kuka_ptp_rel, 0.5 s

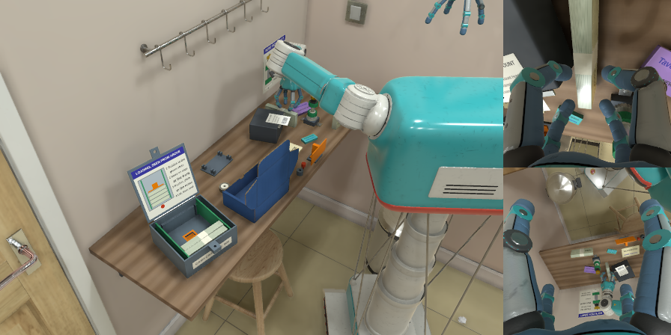R joints 125 31 -54 81 127 -115 4, 289 -12 535, 0 0 -100, 0 100 0, 126, tips 0 -73 123, 72 0 123, 0 72 123, -72 0 123. L joints 80 56 -100 61 -74 76 31, 530 430 84, -16 9 -98, 96 25 -13, 46, tips 0 30 123, 30 0 123, 0 -30 123, -30 0 124. Torso joints 525. Base. Camera -899 509 1011, 75 3 -66, 4 -100 0

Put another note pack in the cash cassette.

L: PTP_REL {A1 -0.94, A2 1.12, A3 -0.19, A4 1.45, A5 -0.50, A6 -1.58, A7 0.77}
L: GRIP(46.3)
